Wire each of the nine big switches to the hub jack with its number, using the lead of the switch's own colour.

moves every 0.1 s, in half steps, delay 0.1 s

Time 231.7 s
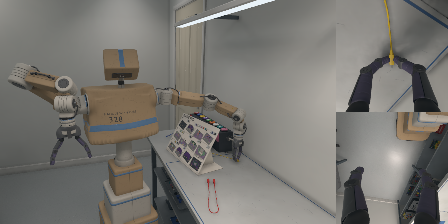C515 R394608466500600500589500546126t500426646i500574647e344524486 L610671591500600500572500569004t500510645i500489645e563578607

Li500541471
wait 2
L492482506498500499500t500467477i500548460
L488462513497502497500t500465475i500549457
L481434521494502494500
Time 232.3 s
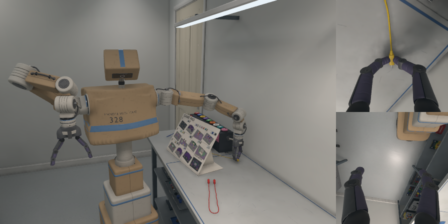C515 R394608466500600500589500546126t500426646i500574647e344524486 L609668592501600499573500569004t500510644i500490645e563575613

L471412531490500491500
L462400540491496489500
L453396548492490487500e457482610
Re504504499 L450406553495482488500e451486594
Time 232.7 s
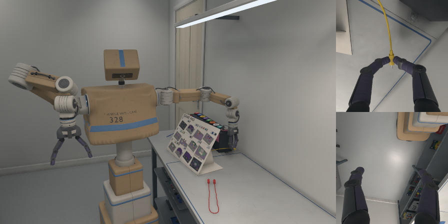C515 R394607466500600500589500546126t500426646i500574647e344524487 L603650598509599493571498570004t500510644i500490645e559569632

L448420557501476490500e451468575
L456436553505474491500e461452551
L461452544506474494500e468452534
L463464543507472498500e474456523
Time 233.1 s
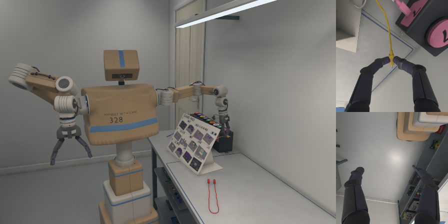C515 R394607466500600500589500546126t500426646i500574647e344524487 L594635610519598497557491582003t500510644i500490645e548562650

L461466551508470501500e473454519
L459470556510472503500e472450516
L455472563511470506500e469444511
L453476569512468510500e470438503
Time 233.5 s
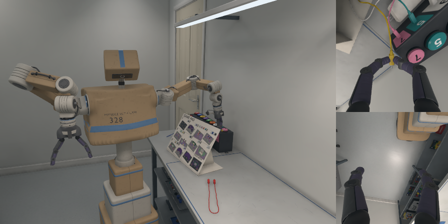C515 R394607466500600500589500546126t500426646i500574647e344524486 L586628622519598508538486591003t500510644i500490645e541552655

L454480573512470514500e470432495
L458484573512472516500e476438488
L464490568509474518500e484450484
L466494569507476517500e487456481
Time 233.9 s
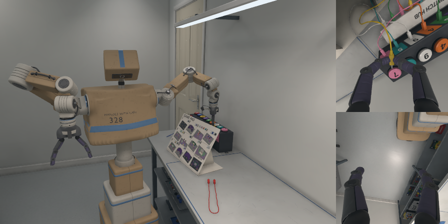C515 R394607466500600500589500546126t500426646i500574647e344524486 L576625637505598519518480596004t500510644i500490645e534538655

L462496572505476518500e488458479
L458496587504472520500e488470486
L455498601500470519500e489490501
L454502607495468515500
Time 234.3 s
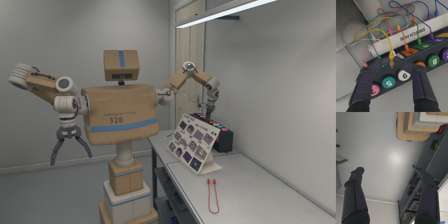C515 R394608466500600500589500546126t500426646i500574647e344524487 L567625655487597521502479598004t500510644i500490645e531529652

L454506607494468513500
L462508593493474508500
L469508578493478502500
L471508573492480499500
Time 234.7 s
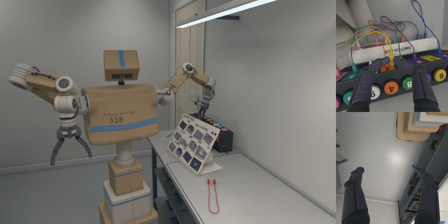C515 R394607466500600500589500546126t500426646i500574647e344524486 L557627679476596510479485597003t500510644i500490645e528532657

L471510573492482498500
L466518586492484493500
L460522599491486489500
L463522591494494486500
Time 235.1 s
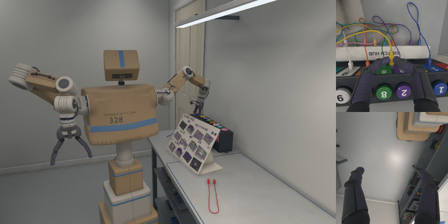C515 R394608466500600500589500546126t500426646i500574647e344524486 L551630694478598500467492594003t500510644i500490645e526537661

L471524573497502484500
L477526558500506481500
L485530548502508482500
L499544544504508482500i500549456
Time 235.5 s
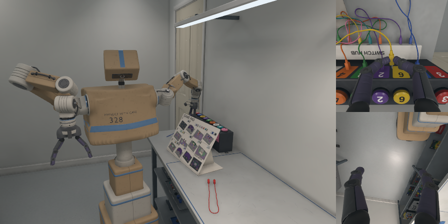C515 R394607466500600500589500546126t500426646i500574647e344524486 L546637709491600498468499595003t500510644i500490645e520544667

L513556538503506484500
L517548524503504490500
L517530512
L510512503503500499500
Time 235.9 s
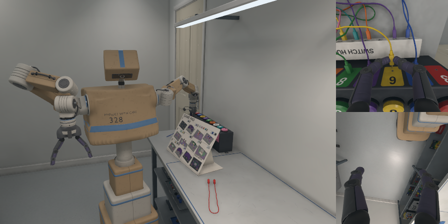C515 R394607467500600500589500546126t500426646i500574647e345524486 L549648717499600499472501596003t500510644i500490645e520556671

L503502499
hold
hold
hold
